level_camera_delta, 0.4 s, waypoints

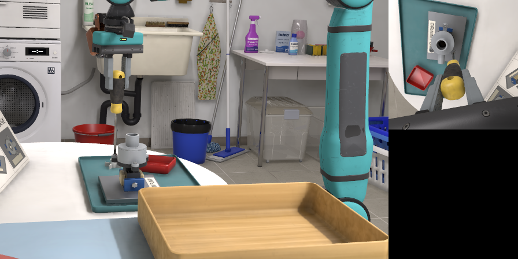R -171 241 1512, -1 100 0, -81 0 -58, 31. Camera 1217, 1 22 98, 100 -5 0

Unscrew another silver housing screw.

R498503502500379499492
